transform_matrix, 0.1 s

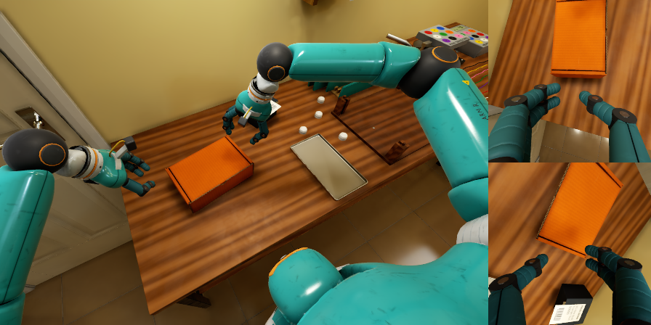R 536 -116 170, 23 22 -95, 77 55 32, 56, tips 0 -42 146, 12 31 147, -12 32 147. L 542 162 167, 17 -41 -90, -99 -8 -15, 28, tips 0 23 145, 12 -22 146, -12 -22 147. Base. Camera 164 101 631, 49 -30 -82, -54 -84 -1
right matrix: -0.589 0.774 0.233 0.536 0.807 0.547 0.223 -0.116 0.046 0.319 -0.947 0.170; gripper: 0.056; thumb: 0.000 -0.042 0.146; index: 0.012 0.031 0.147; middle: -0.012 0.032 0.147
left matrix: 0.013 -0.985 0.172 0.542 -0.908 -0.084 -0.409 0.162 0.418 -0.151 -0.896 0.167; gripper: 0.028; thumb: 0.000 0.023 0.145; index: 0.012 -0.022 0.146; middle: -0.012 -0.022 0.147
base: 0.000 0.000 0.000

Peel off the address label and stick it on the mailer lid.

right matrix: -0.396 0.788 0.471 0.584 0.918 0.343 0.199 -0.142 -0.005 0.512 -0.859 0.169; gripper: 0.036; thumb: 0.000 -0.030 0.146; index: 0.012 0.020 0.147; middle: -0.012 0.020 0.147
left matrix: 0.001 -0.987 0.163 0.540 -0.908 -0.069 -0.413 0.164 0.418 -0.147 -0.896 0.167
